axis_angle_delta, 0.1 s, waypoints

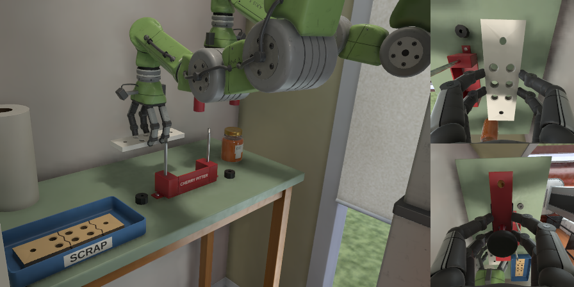R 521 -100 1062, 0 0 -100, -100 1 0, 26, tips 18 -21 145, 18 21 145, -18 21 145, -18 -21 145. L 569 107 928, 1 0 -100, 100 -3 1, 52, tips 18 34 146, 18 -35 146, -18 -35 146, -18 34 146. Base. Camera -201 660 1246, 65 -68 -33, -71 -70 6

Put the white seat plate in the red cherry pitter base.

right position: 0.0 0.0 0.0; rotation: 0.08 -0.38 0.92 0.8; gripper: 1.1; thumb: 0.0 2.9 -1.4; index: 0.0 -4.4 -2.8; middle: 0.0 -4.5 -2.9; ring: 0.0 4.4 -2.8
left position: -4.1 -2.6 3.0; rotation: 0.07 0.77 -0.64 0.8; gripper: 3.8; thumb: 0.0 -3.5 -1.3; index: 0.0 4.8 -2.2; middle: 0.0 4.8 -2.2; ring: 0.0 -4.8 -2.2
base: 0.0 0.0 0.0
